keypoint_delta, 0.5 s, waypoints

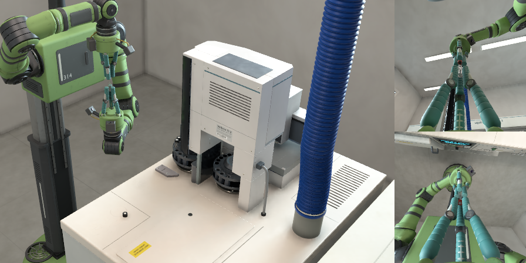R -264 777 1566, 0 100 0, -4 0 -100, 11. L -264 833 1565, 0 -100 0, -83 0 -56, 10. Camera 1096, 2 53 85, 100 -4 0

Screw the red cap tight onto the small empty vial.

R500510499499501489500501510 L500500500508500506491500495
